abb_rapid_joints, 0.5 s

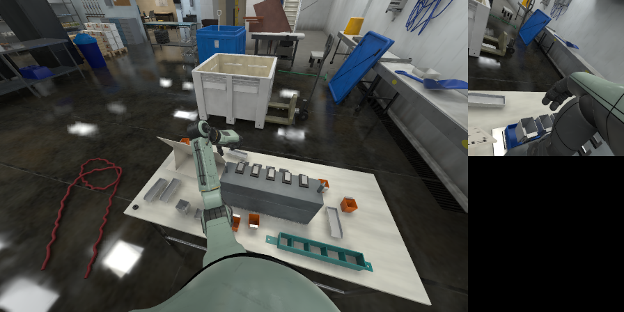R joints -30 38 95 -44 -105 51, 702 201 315, 18 -5 -98, 72 -67 16, 78, tips 20 7 149, 31 104 150, 8 105 150, -13 48 79. Torso joints 660. Base. Head 15 45. Camera 109 21 883, 68 18 -71, 26 -97 0
MoveAbsJ [-30.3,37.6,95.0,-44.4,-105.3,51.4], vmax, fine, tool0;
g_MoveTo 78.1;
Set_thumb [19.7,7.3,148.7];
Set_index [31.3,104.2,150.1];
Set_middle [8.1,104.7,150.4];
Set_ring [-13.3,48.3,79.5];
Set_torso [659.8];
Set_base [0.0,0.0,0.0];
Set_head [14.8,45.1];

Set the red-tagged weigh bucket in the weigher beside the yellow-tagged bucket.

MoveAbsJ [-42.6,29.9,105.7,-42.8,-107.6,46.5], vmax, fine, tool0;
g_MoveTo 77.9;
Set_thumb [19.4,8.1,148.7];
Set_index [31.2,104.4,150.1];
Set_middle [8.1,104.9,150.4];
Set_ring [-13.3,48.3,79.6];
Set_base [0.1,0.0,0.0];
Set_head [14.9,45.1];
